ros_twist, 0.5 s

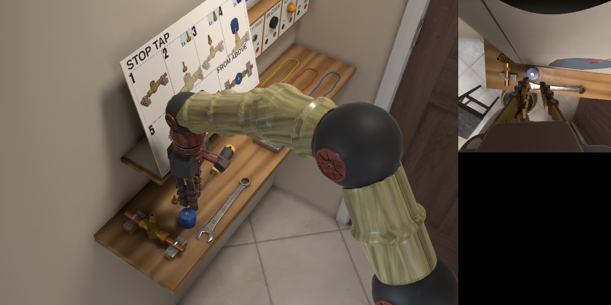R 525 -254 115, 0 -3 -100, -5 -100 3, 24. Camera 206 371 1040, 23 -63 -74, -93 -37 3

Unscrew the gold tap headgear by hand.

twist: {linear: {x: 0.067, y: 0.086, z: 0.031}, angular: {x: 0.00, y: -0.05, z: -1.80}}
gripper: {position: 0.024}
